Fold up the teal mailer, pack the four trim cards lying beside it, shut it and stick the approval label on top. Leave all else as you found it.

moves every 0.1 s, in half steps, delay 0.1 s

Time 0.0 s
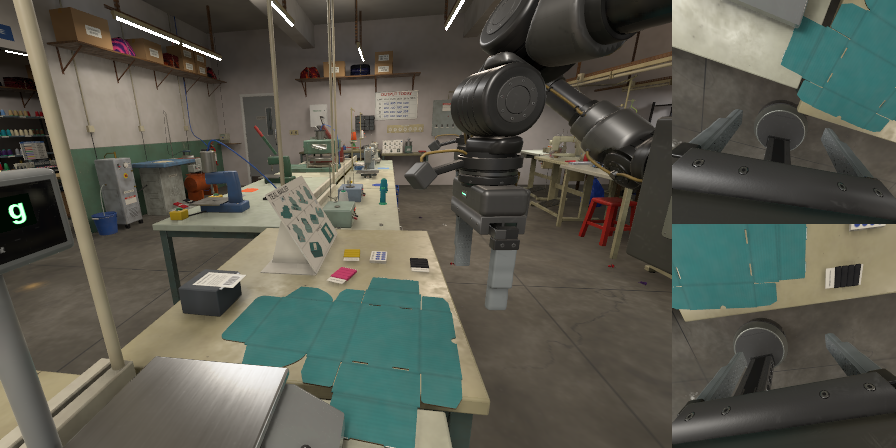C516 R579549451500600500506500600110e624464492 L542550347500600500506500600110e569476292

hold
R500496500 L500496500
R500490500e500490500 L500490500e500490500
R500478500e500478500 L500480500e500478500
R501468499e499466501 L501468499e499468499
R501458499e500458500 L501458499e499458499
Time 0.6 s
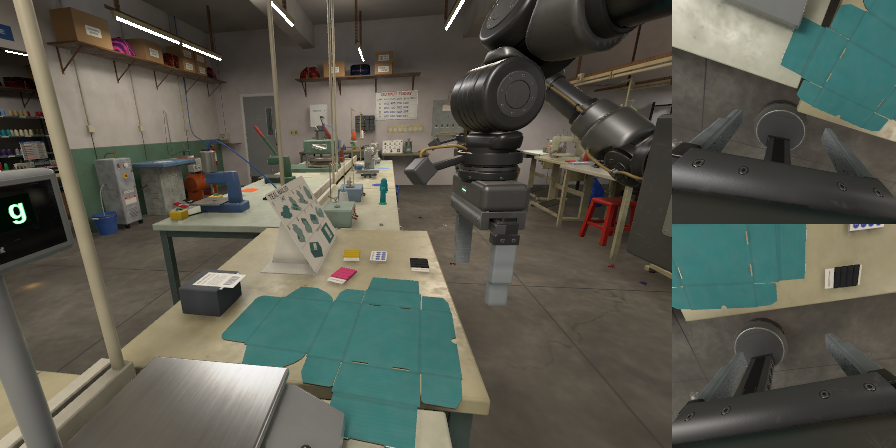C516 R578547451500600500506500600110e624462492 L542548347500600500506500600110e569474292

R501450499e503452500 L501448499e500452500
R500440500e505448497 L500440500e504446501
R501444501e504450498 L500444500e503448503
R500450500e501454499 L500452500e501452501
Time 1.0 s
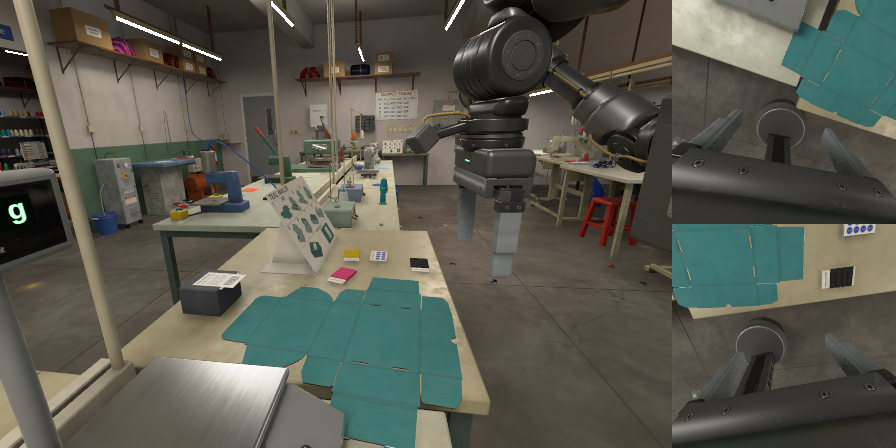C516 R579537451500600500506500600110e624453492 L542539346500600500506500600110e570465292

R500458500e499456501 L500458500e500456500
R500458500e499456501 L500456500e500456500
R500454500e500454500 L500454500e500454500
R500454500e500454500 L500454500e500456500
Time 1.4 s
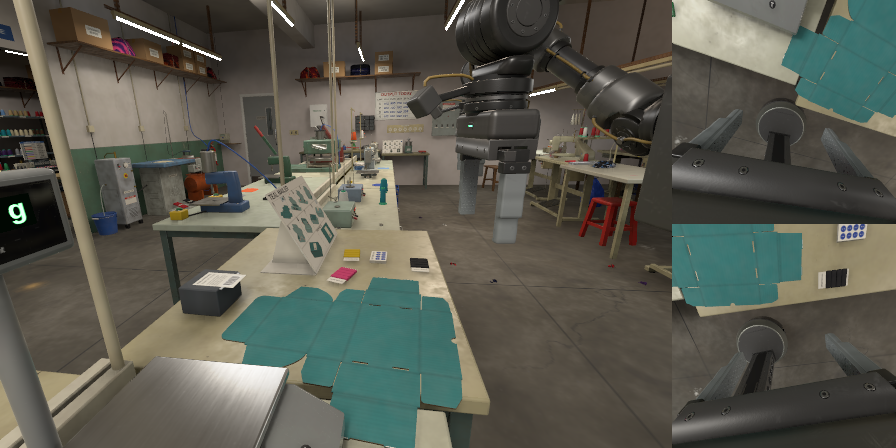C516 R579528451500600500506500600110e624444492 L542530346500600500506500600110e570456293

R500454500e500454500 L500454500e500456500
R500456500e499456501 L500456500e500456500
R500454500e500454500 L500454500e500454500
R500456500e500456500 L500456500e500456500
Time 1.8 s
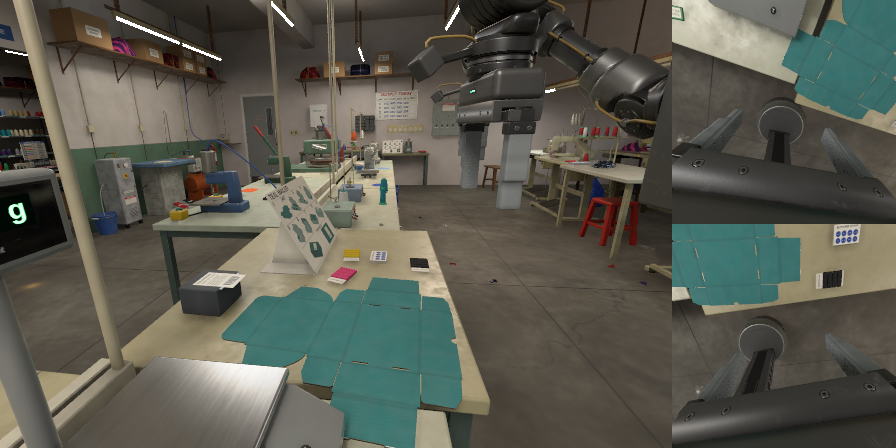C516 R579519451500600500506500600110e624435492 L542520347500600500506500600110e570447293

R501454499e500454500 L500454500e500456500
R501454499e500454500 L501454499e500454500
R500454500e500454500 L501452499e500452500
R500456500e500454500 L501454499e500454500
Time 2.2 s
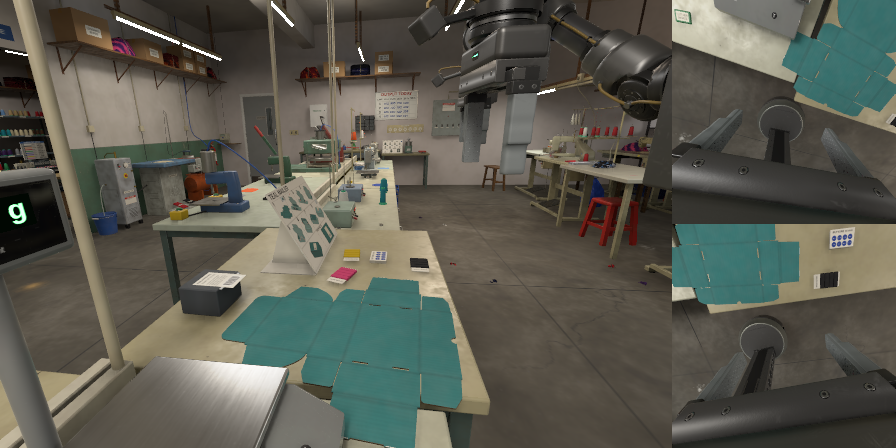C516 R579510451500600500506500600110e624426492 L542512347500600500506500600110e570439293

R500454500e500454500 L500454500e500454500
R500454500e500454500 L500456500e500454500
R500454500e500454500 L500456500e500454500
R500456500e500454500 L500454500e500456500
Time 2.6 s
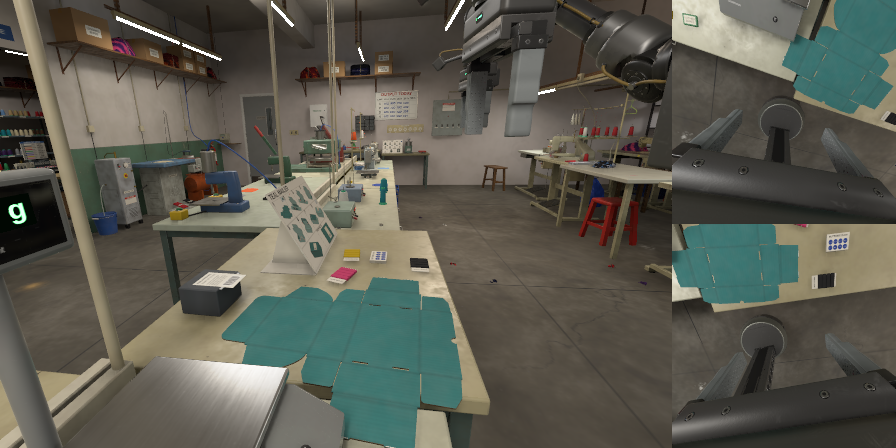C516 R579500451500600500506500600110e624415492 L542502346500600500506500600110e570427292

R501458499e499456501 L500456500e500458500
R501464499e496460502 L500464500e497460500
R500472500e495468503 L500474500e496468499
R500484500e496480502 L500486500e497482497
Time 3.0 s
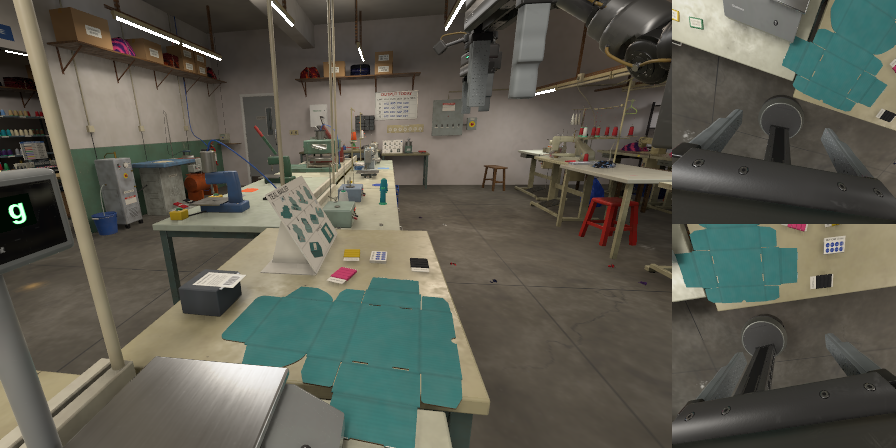C516 R579492451500600500506500600110e624407492 L542494347500600500506500600110e569420292

hold
R500498500
hold
hold
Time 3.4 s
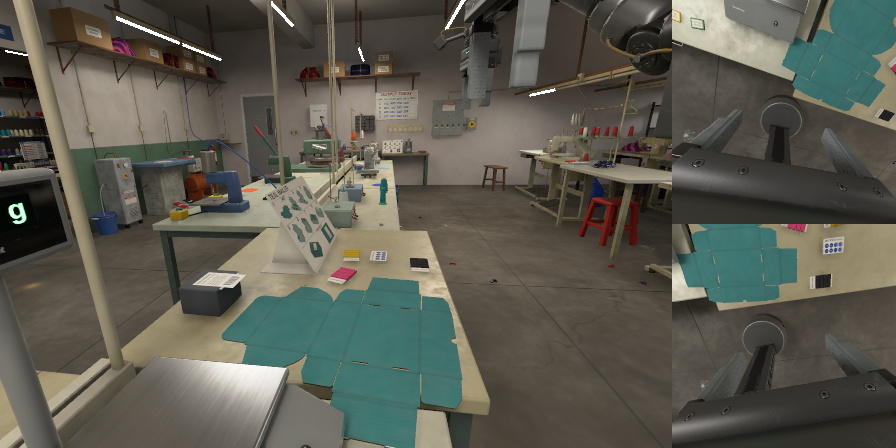C516 R579491451500600500506500600110e623406492 L542493347500600500506500600110e569419292

hold
B500500498
B500500491
B500500480
B500500468
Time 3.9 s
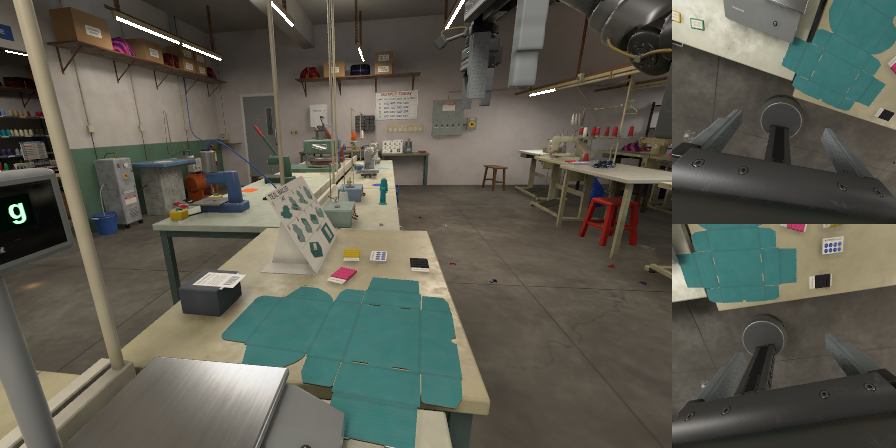C516 R580491453500600500508500600110e627406494 L541493348500600500508500600110e568419295

R503500505 L503498505 B500500458
B500500450
B500500441
L501498501 B500500434
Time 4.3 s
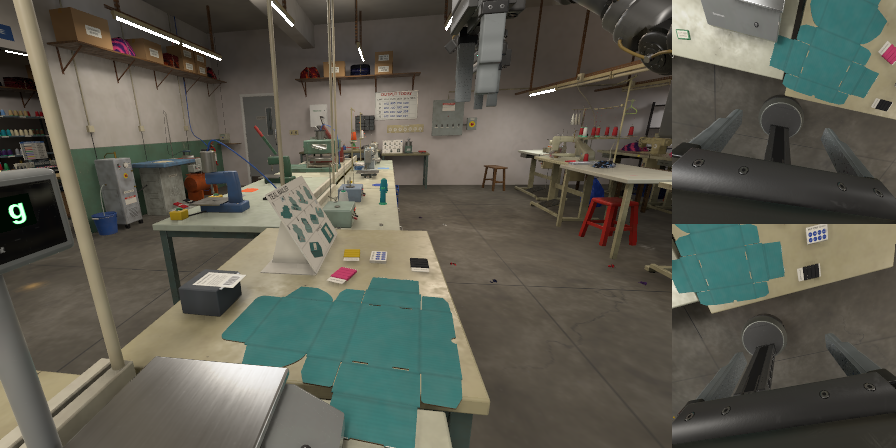C516 R590491463500600500518500598110e640406498 L541493363500600500518500598110e562419306

R503498500 B500500429
B500500423
B500500420
L501498501 B500500418
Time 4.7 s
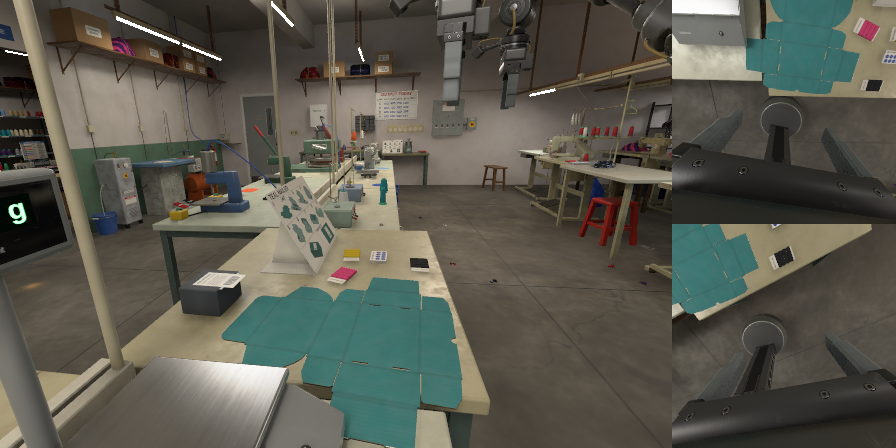C516 R617491479500600500541500591110e678406502 L545493394500600500541500591110e551419338

B500500418
R501500499 B500500419
B500500422
L500500497 B500500425
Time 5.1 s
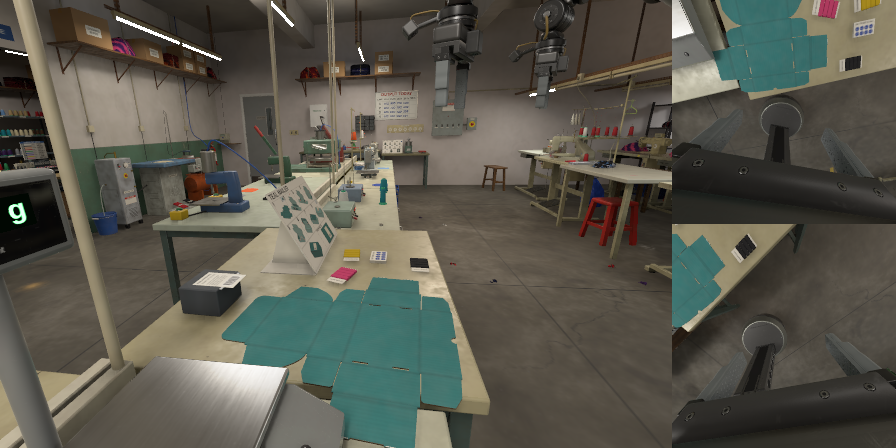C516 R647491490500600500561500579110e711406497 L557493425500600500561500579110e550419368

B500500429
B500500436
B500500445
B500500453
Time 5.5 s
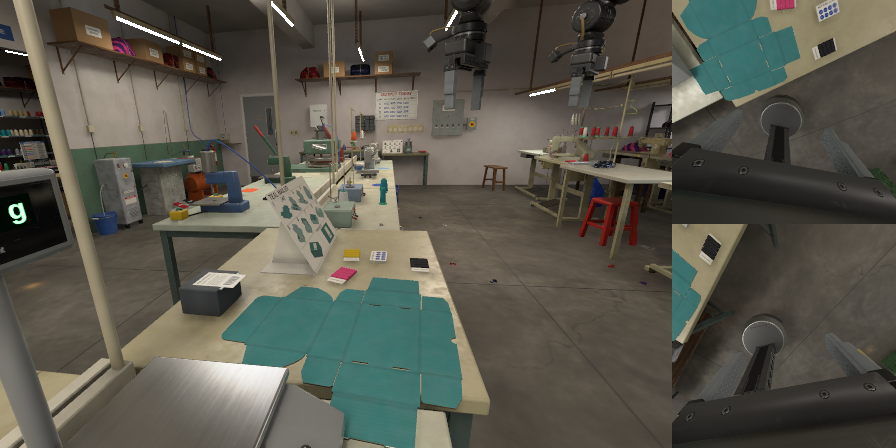C516 R674491493500600500576500565110e737406488 L572493447500600500576500565110e553419391

R496498499 L496500496 B500500462
B500500473
B500500483
R494500498 L496500496 B501500493
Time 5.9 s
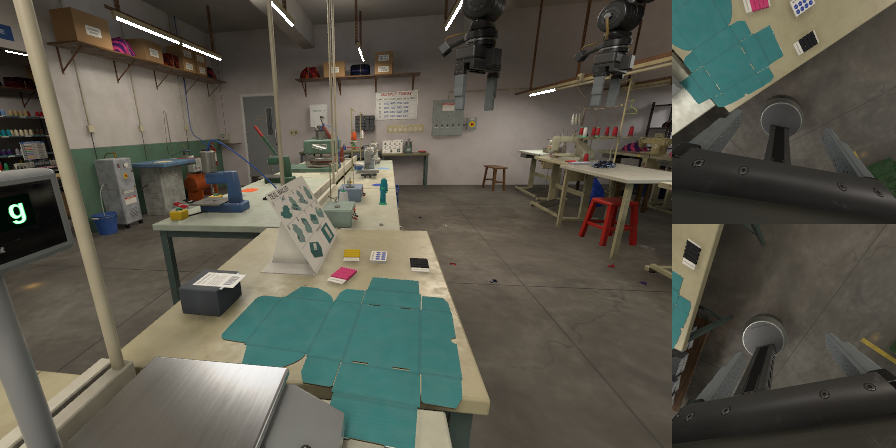C516 R687491492500600500582500557110e747406482 L582493456500600500582500557110e556419402

R496500499 L497500497 B507500499
B519500501
B532500501
B544500501
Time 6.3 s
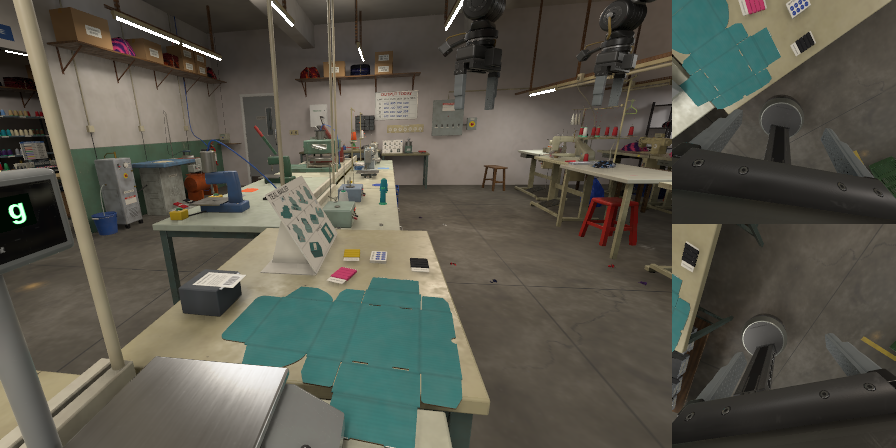C516 R686491493500600500583500556110e745406484 L581492458500600500583500556110e554419405

B553500501
B558500501
B562500502
B563500502
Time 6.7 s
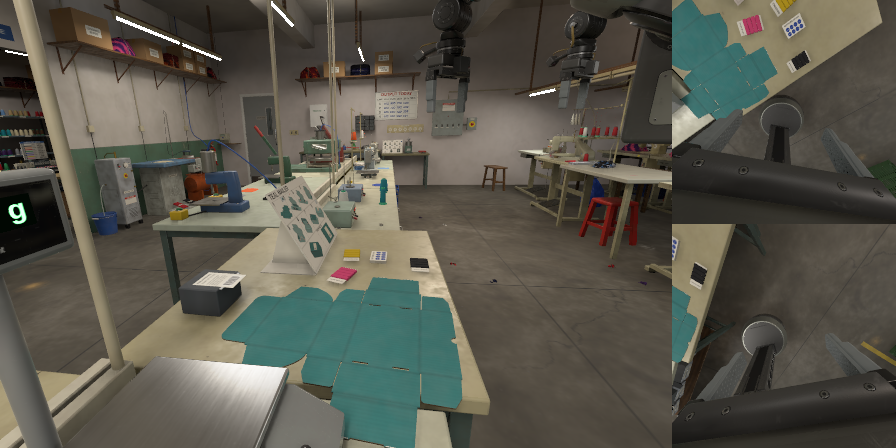C516 R673491513500600500582500557110e733406502 L568493477500600500582500557110e542419422

B559500501
B555500501
B545500501
B535500501
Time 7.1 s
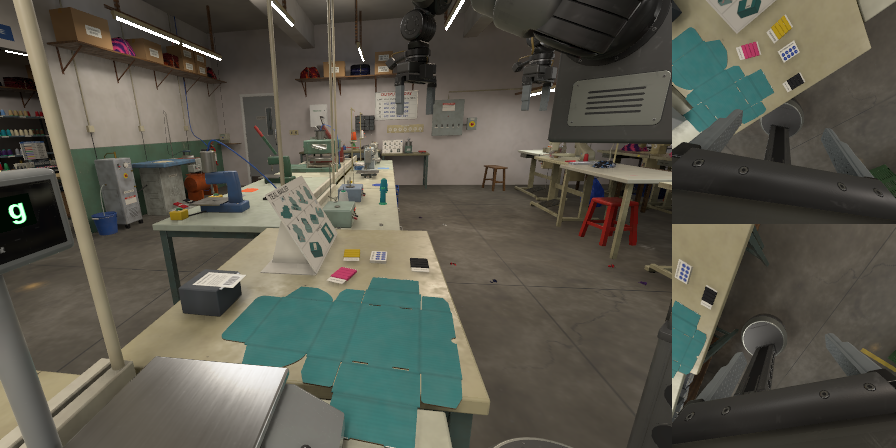C516 R656492536500600500582500557110e716406527 L551493500500600500582500557110e525419445

B523500500
B509500501
B501500506
B499500516
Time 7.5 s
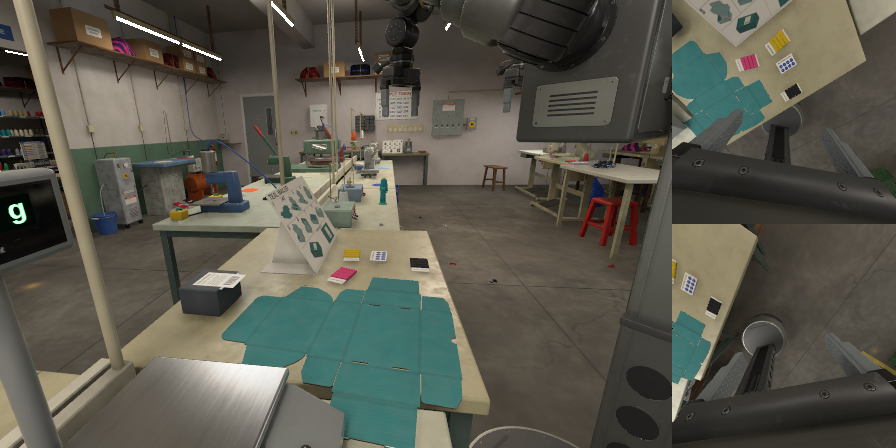C516 R651492543500600500582500557110e712406532 L546493506500600499582500557110e521419450

B499500529
R493500502 L493502502 B500500541
L489504504 B500500552
R490500502 B500500561
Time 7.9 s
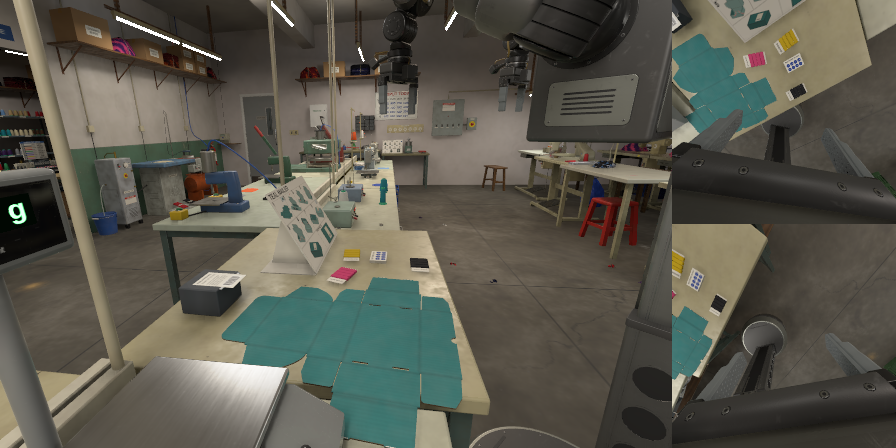C516 R640491542500600500576500565110e698406539 L539492496500600500576500565110e518419436

L497500495 B500500569
B500500574
B500500576
R500500497 B500500579
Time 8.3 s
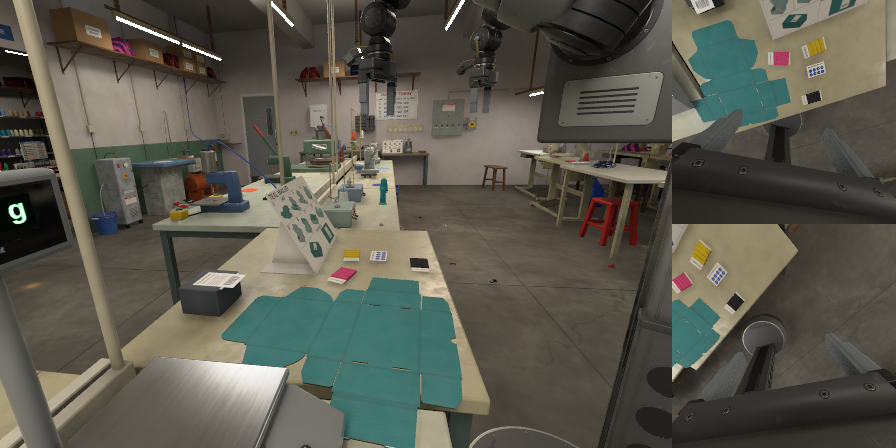C516 R616491540500600500564500577110e677406546 L525493477500600500564500577110e515419416

B500500579
B500500578
B500500574
B500500567
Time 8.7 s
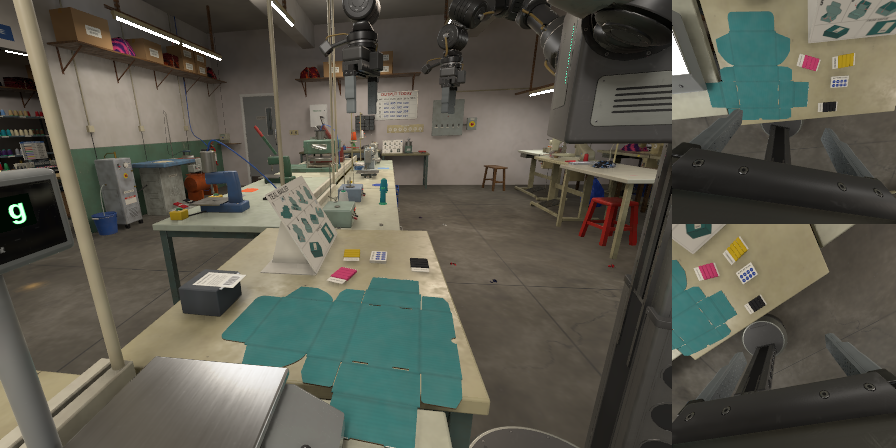C516 R583491529500600500542500591110e636406551 L511493444500600500542500591110e518419381

B500500560
B500500552
R503500503 B500500540
B500500529
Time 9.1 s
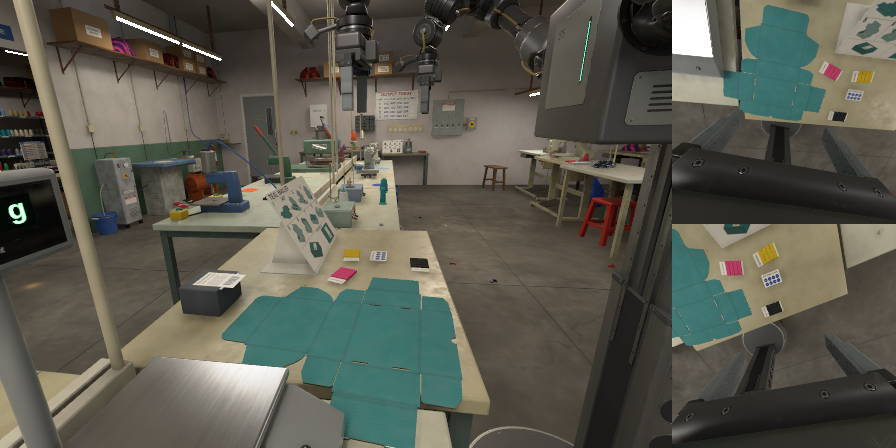C516 R566491518500600500527500596110e619406549 L508493424500600500527500596110e523419365

R502500504 L502500504 B500500517
R504500504 L502498504
L502498504
R503500503
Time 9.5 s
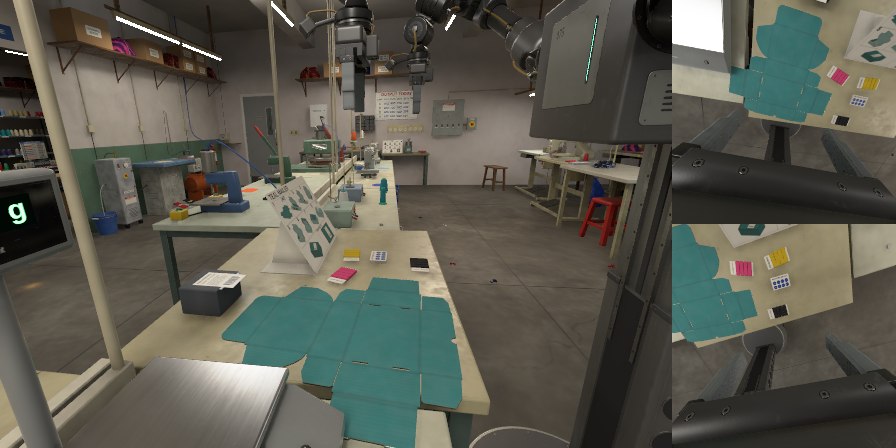C516 R560491514500600500522500598110e611406548 L507493416500600500522500598110e526419359

hold
hold
hold
L520544486500536500460e502494480
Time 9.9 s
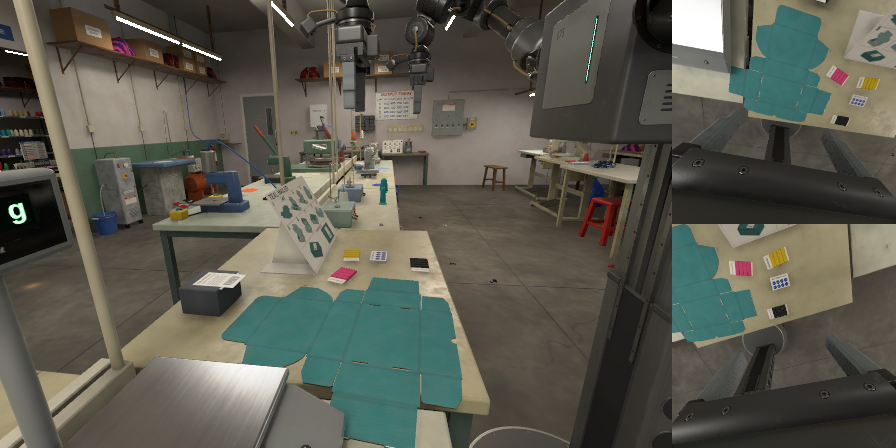C516 R560491515500600500522500598110e611406548 L507493417500600500522500598110e526419359

L544588472500574500460e496500465
L561620458500598500460e485522460
L563624457500604500461e477542466
L564628455500608500500
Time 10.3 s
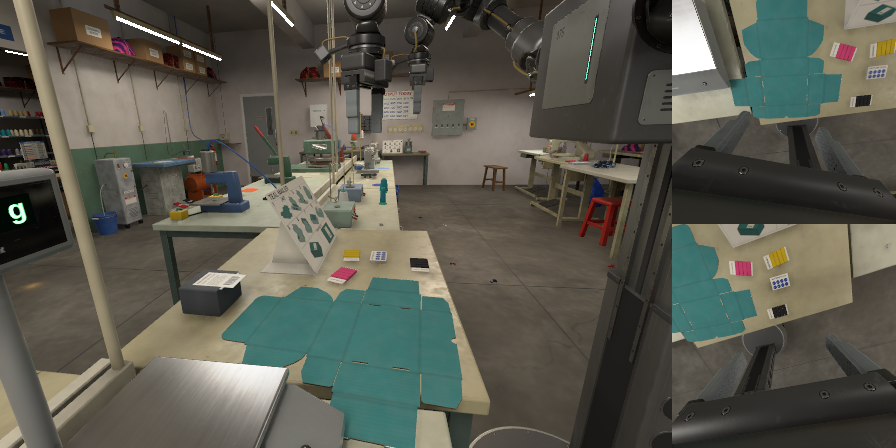C516 R560491515500600500522500598110e611406548 L514506413500600500558501582084e525420354

L563630457500608500500e466580481
L564632458500610500500
L565634456500612500500
L565632456500612500500
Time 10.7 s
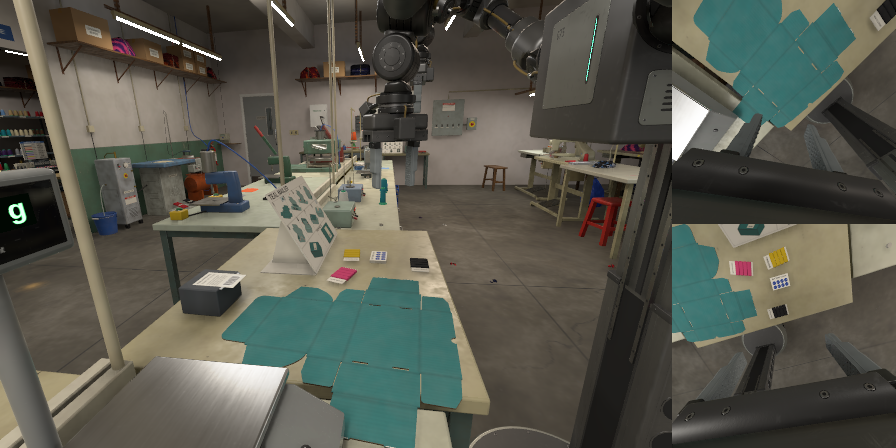C516 R560491515500600500522500598110e611406548 L527535404499600500599501514060e518439351

L565632456500610500500e479600506
L564626458499606501500
L561622458499604501500
L559618461499600501500
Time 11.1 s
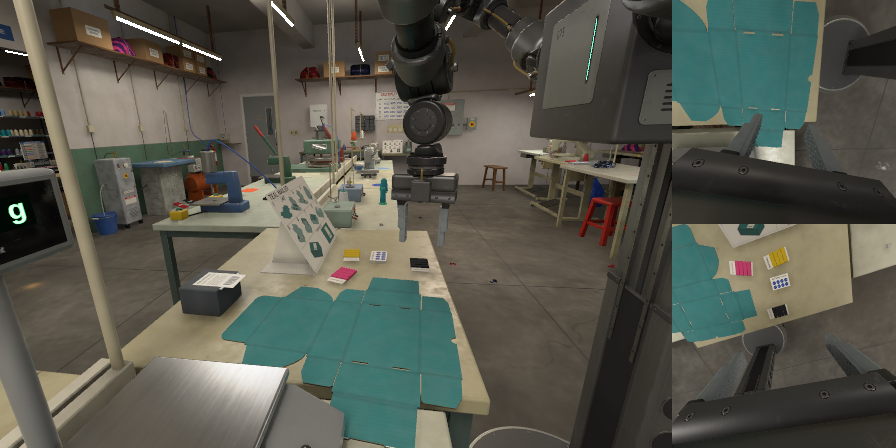C516 R560491515500600500522500598110e611406548 L540560395499600500583501444060e514459353

L556616461500598500500e506628487
L553608464500590500500e513628477
L549600466500584500500e519622466
L546590469500576503500e527620460
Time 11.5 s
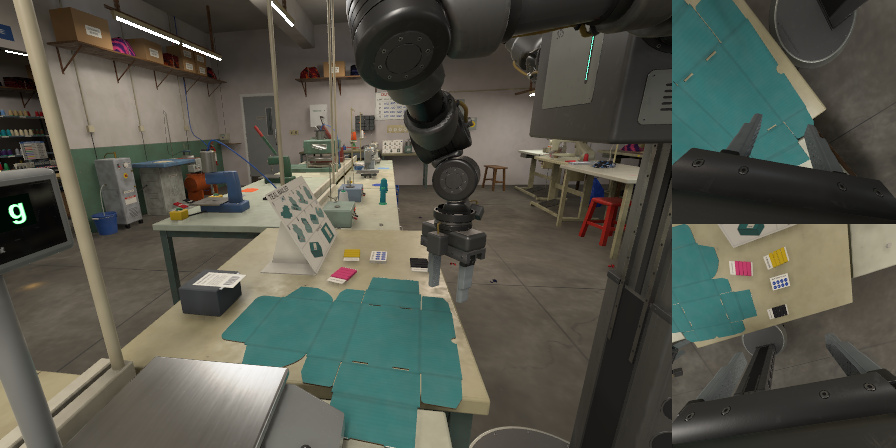C516 R560491515500600500522500598110e611406548 L551582388499600500533500406060e516483349

L541582472500570503500e530602463
L535572475499562501500e531584466
L529560480499550501500e529570464
L518536489500530500500e522546472
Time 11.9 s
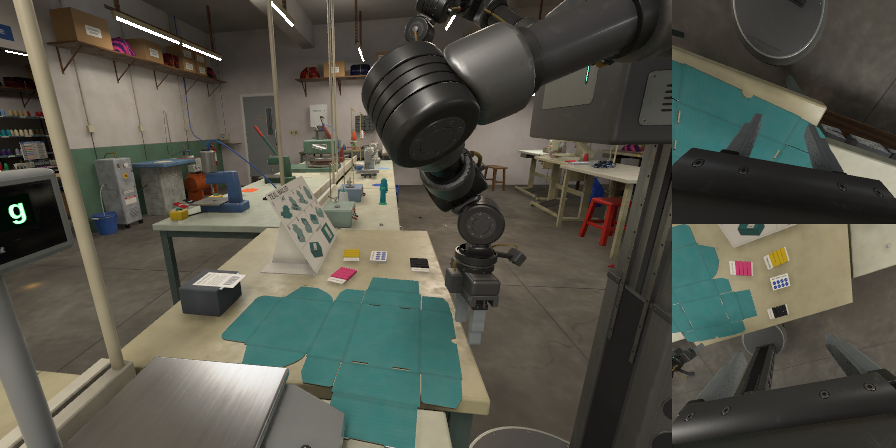C516 R560491515500600500522500598110e611406548 L558596384499600500493500400060e521498344

hold
L500500500
L500500500500500500500
hold
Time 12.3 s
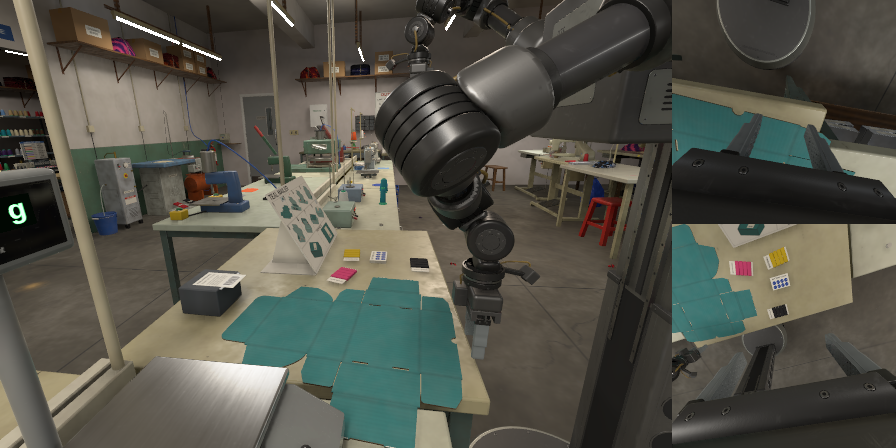C516 R560491515500600500522500598110e611406548 L560601382499600500480500402060e524503340

hold
R500500503499500501500
R499504507497500503500
R498506514496500504500e519506509
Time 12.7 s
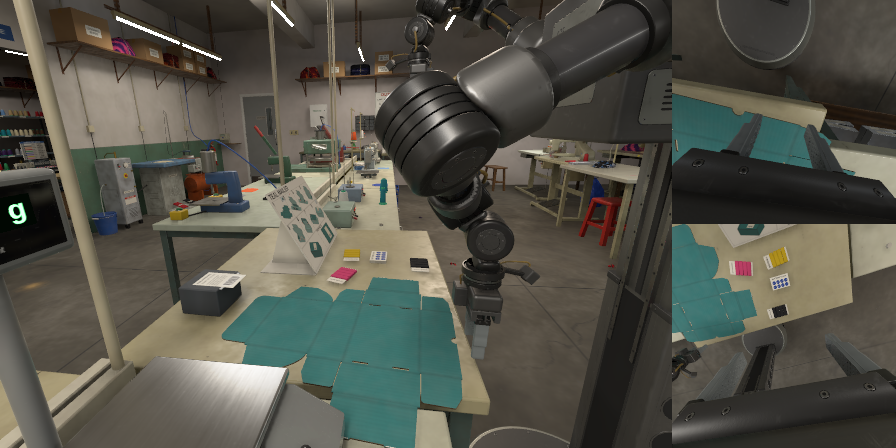C516 R560491515500600499522501598110e612407549 L560601382499600500480500402060e524503340

R497510519495500509500e528506511
R494514524492500512500e535510518
R496518529490500515500e543516524
R495522533490500518500e550522528 L501500499
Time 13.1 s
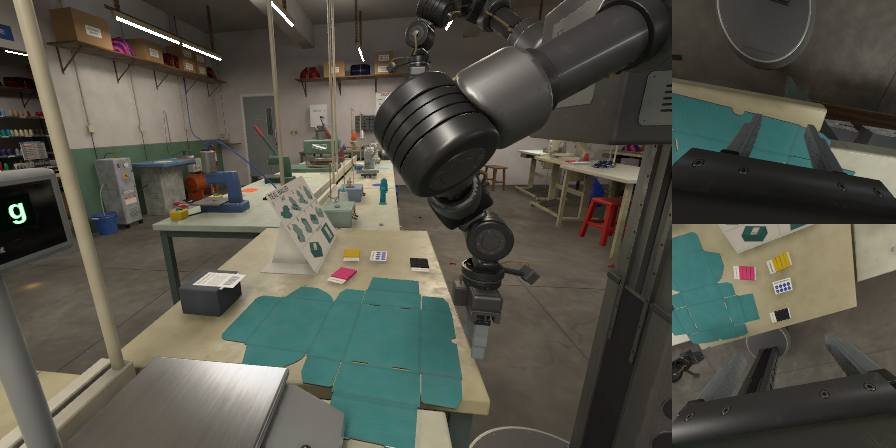C516 R559494519494600495522506597110e618409552 L560601382499600500480500402060e524503341

R494524534488500519500e554528529
R492528536487500523500e560536532
R492532536486502525500e566542534
R491538535485502529500e567552536
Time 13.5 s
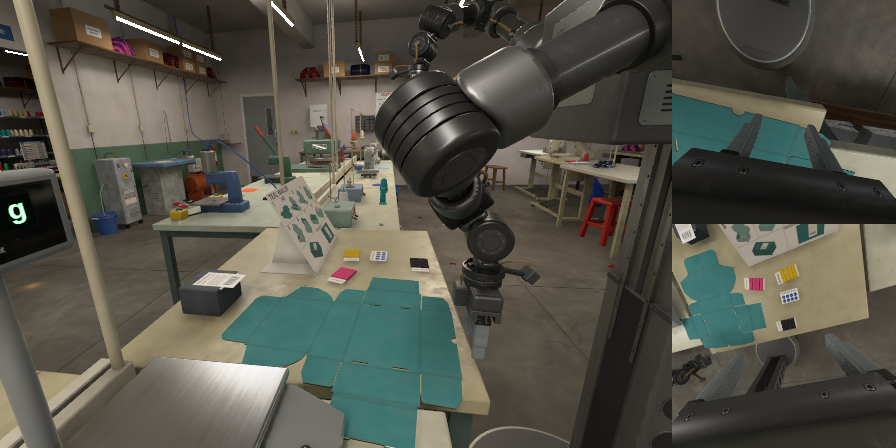C516 R558499526480597487520517596110e629415558 L560601382499600500480500402060e523503340

R489542533483502531500e567560536
R486546528484504534500e566568534
R486550522484506534500e564578533
R482554514484506536500e557588529
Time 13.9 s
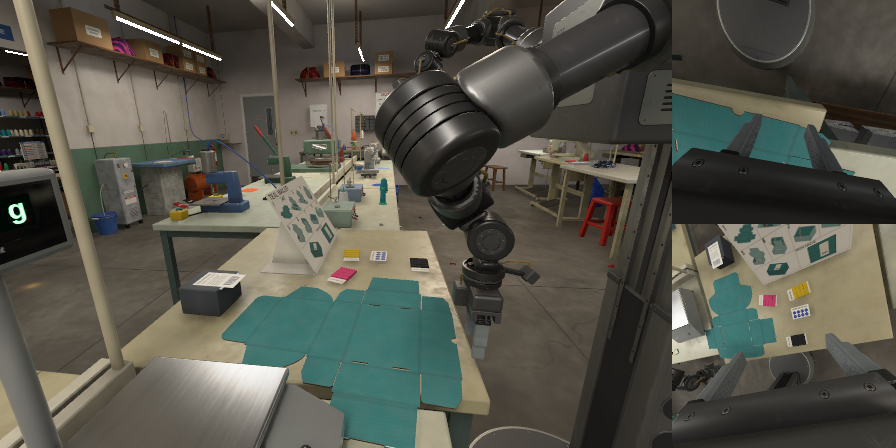C516 R555507532460589477517532593110e642428565 L560601382499600500480500402060e524503340

R478556507484506536500e551594527
R474558499485508538500e544602523
R474558490485510535500e532608518
R470560479486512533500e526614515
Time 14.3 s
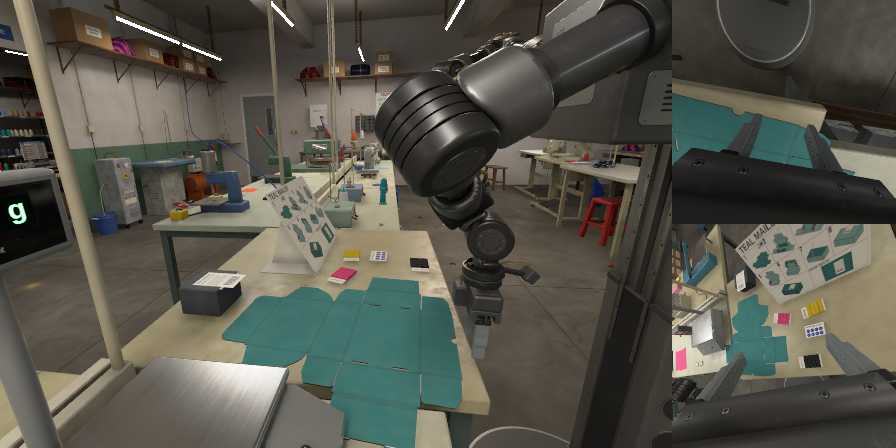C516 R552517533442576470512544589110e649442569 L560601382499600500480500402060e523504340

R468560469488512532500e510614509
R466560460488512529500
R466558451489512525500
R467556444490512520500e480606496
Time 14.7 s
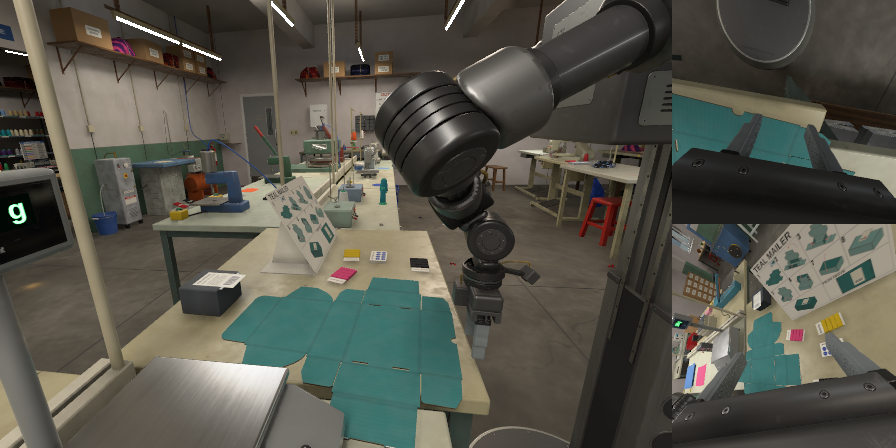C516 R545530527424557469508555583110e651469571 L560601382499600500480500402060e523504340

R469554435493510517500e465598491
R469550430494508516500e457590488
R474550426495508512500e455584487
R478546425496506507500e449578482
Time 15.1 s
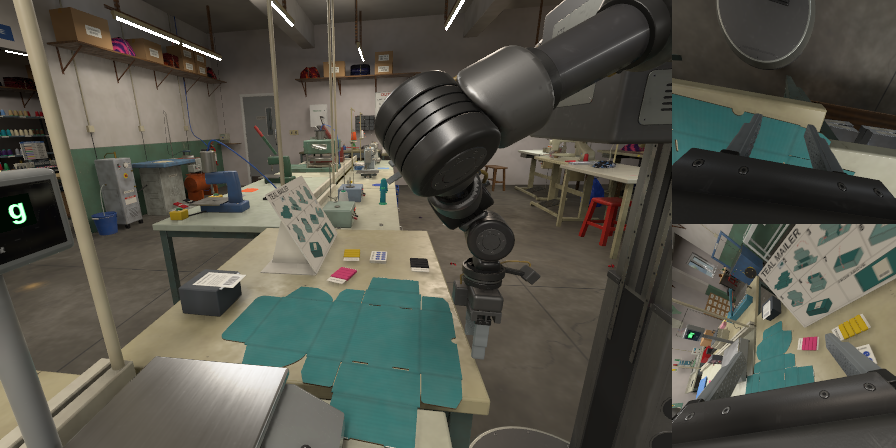C516 R539539516417547471506560580110e646483570 L560601382499600500480500402060e524504340

R484542424497504503500e446566482
R487538427499502501500e445558481
R490536430e445552481
R493530435503500500500e446544479
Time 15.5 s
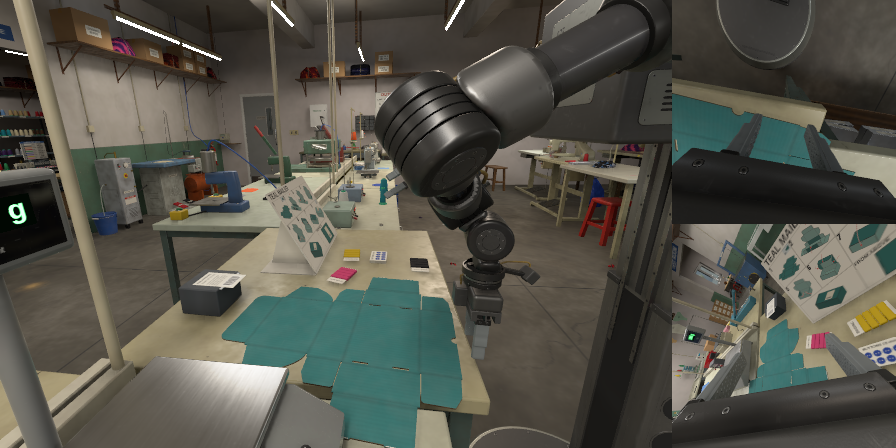C516 R535548500414544473507562578110e633499565 L560601382499600500480500402060e524504340

R496528441504500498500e449536482
R498524448503498497500e452528482
R500522455503498497500e458522484
R502516464504498498500e467516486
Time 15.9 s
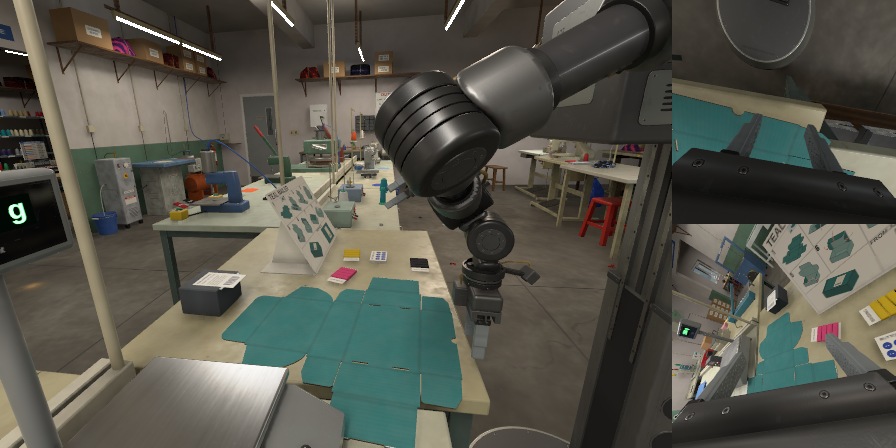C516 R535553490415545473507560580110e626505562 L560601382499600500480500402060e524504340

R502512470504498498500e472512489
R503510479503498497500e478508491
R502506486501498499500e486506495
hold
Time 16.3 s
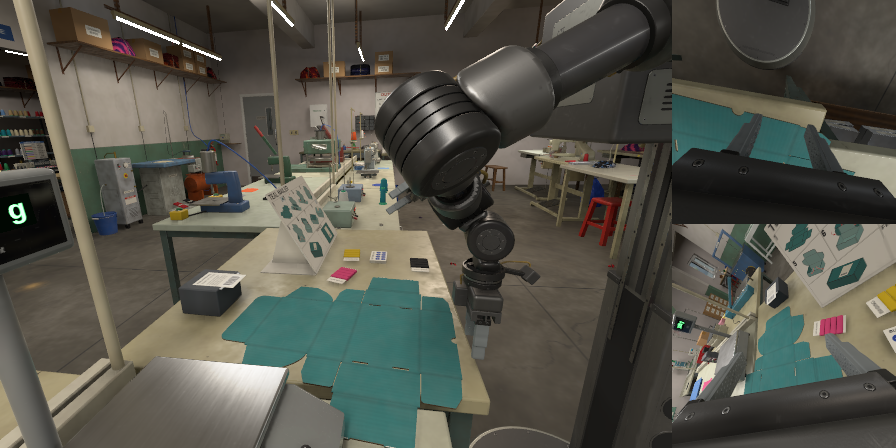C516 R535556484416547473507558581110e620507560 L560601382499600500480500402060e524504340

R500500497
hold
hold
R500504494500500497482
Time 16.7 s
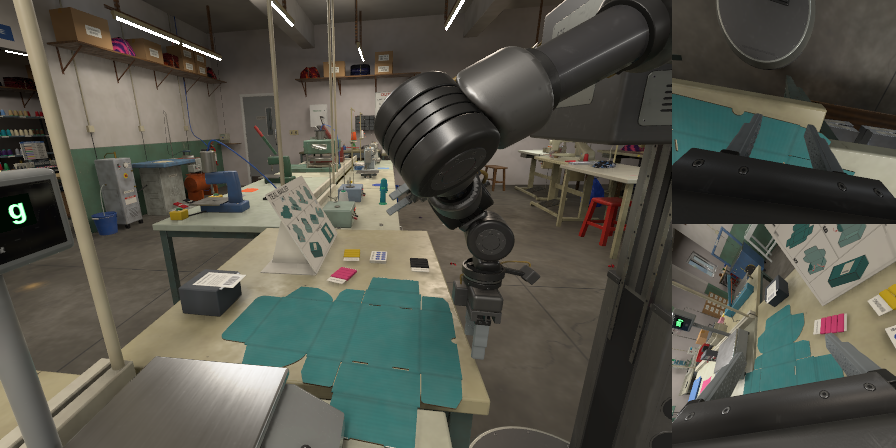C516 R535556483416547473506558581110e619508560 L560601382499600500480500402060e523504340

R494522465502498486500
R486544431504496474500
R472566408509496468500
R463584397514494467500 L499502499
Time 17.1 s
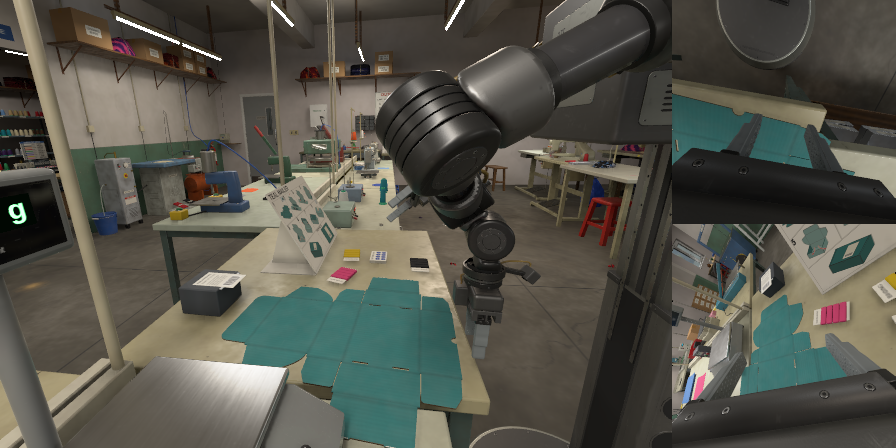C516 R533564472424558473512555583110e607511554 L560601382498600500480500402060e524504340

R455594394516494466500e350516407 L499512504
R452596394519494466500 L501524508
R454594398523494465500 L502532513
R460590398525494463500 L502532513
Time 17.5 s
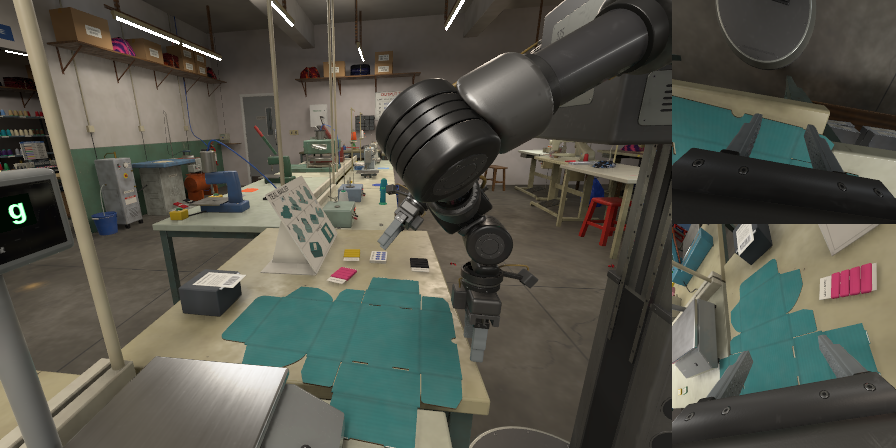C516 R525580454437574477519543588092e586515539 L560604383499600500480500402060e524505341

R470582401528494463500e403528332 L504532511
R482570409528494463500e423520328 L502528510
R492558418529496464500e439510331 L503524508
R501552429529498467500e456506335 L502516507
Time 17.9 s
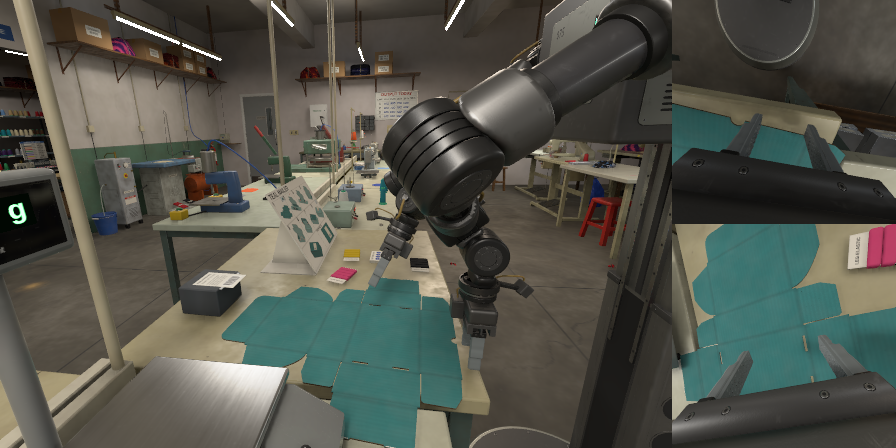C516 R519597433459591492523519596092e565520500 L560611386499600500480500402060e527510343

R505548446527500473500e471500354 L502508504
R505548459523500477500
R494556473515502484500
R482560484508502491500
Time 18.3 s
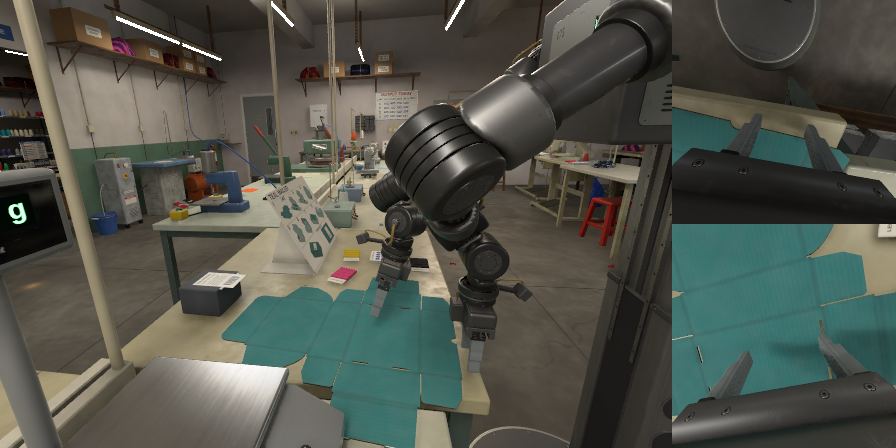C516 R519605425473596505524501597092e561520480 L561612386499600500480500402060e527511343

R483548495 L499500501
R492530501
R497516503
R500514503
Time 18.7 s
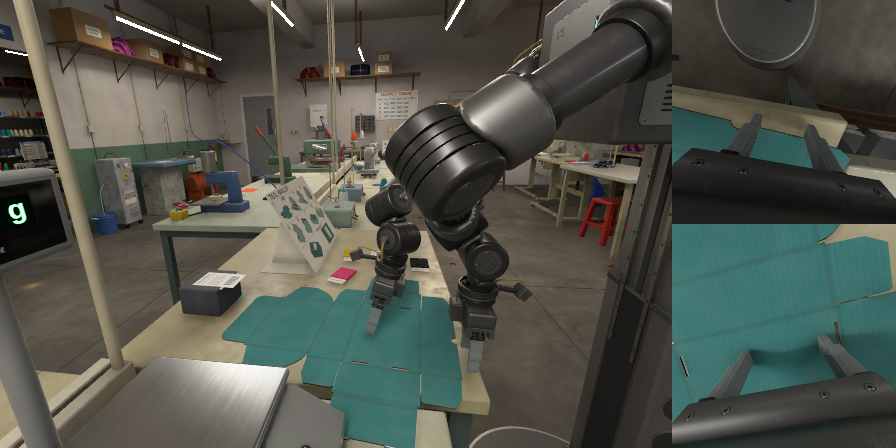C516 R517613423475597507525499597091e562521469 L561612386498600500480500402060e527511343

R500514503
hold
hold
hold
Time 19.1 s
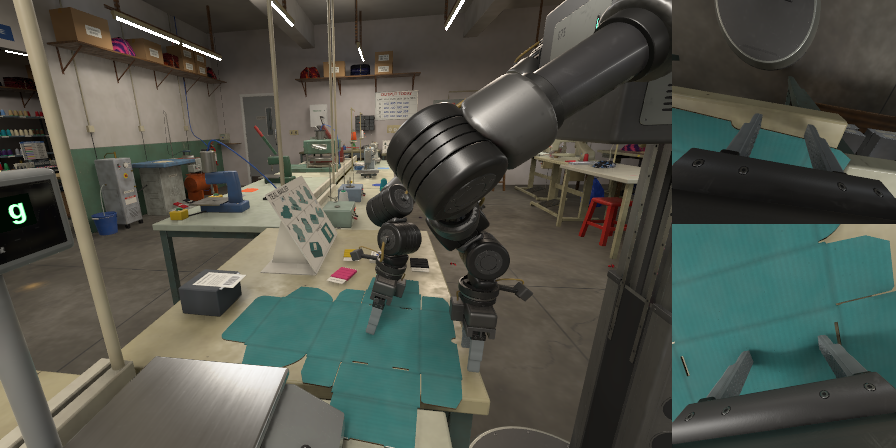C516 R517613423475597507525500597091e562521470 L561612386498600500480500402060e527511343

hold
L497500497
hold
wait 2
R502514515 L501502511
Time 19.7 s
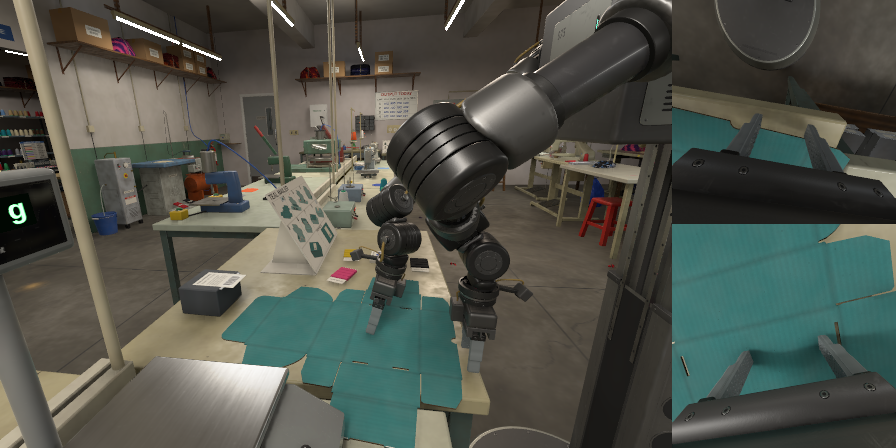C516 R517613423475597507525500597091e562521470 L561612386498600500480500402060e527511343

R506512527 L503504524
R510512541 L505506534
R510512546 L506506535
R511512545 L505504531
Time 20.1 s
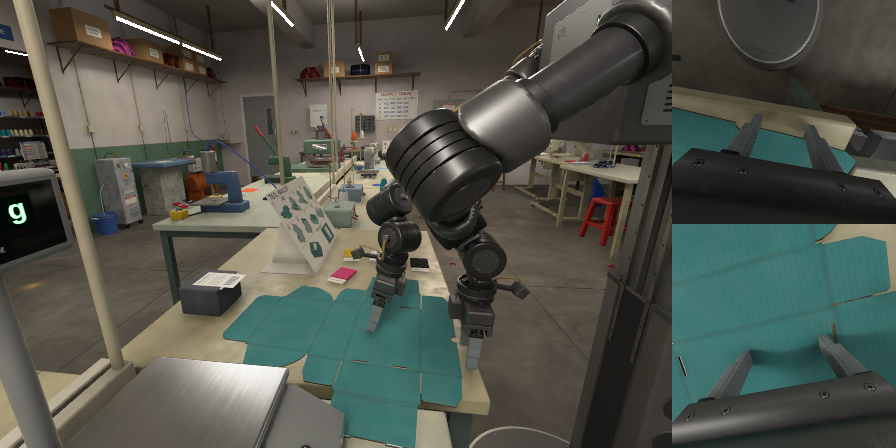C516 R518613427475597506525500597092e563522475 L561613391499600500480500402060e528513348

R508512536e501500523 L504504525
R507514525 L501508514
R507518517 L500510506
L497508500
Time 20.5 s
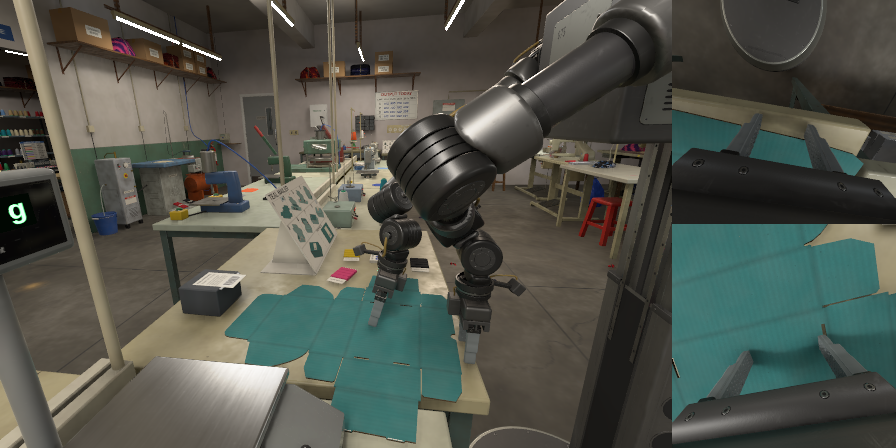C516 R519613430475597507525500597091e563522478 L562614394499600500480500402060e528514351

hold
hold
R507520517
R507522522
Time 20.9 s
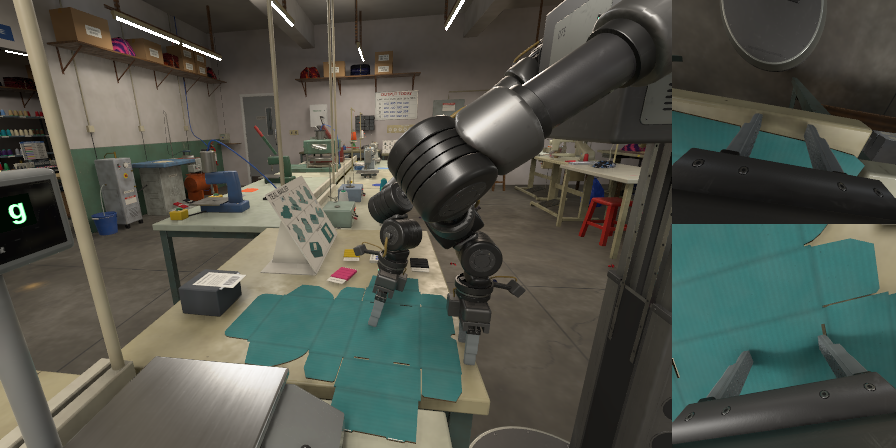C516 R519613431474596507525500597091e563522479 L562614394499600500480500402060e529514351

R510522528
R511522533
R511522536
R509522538
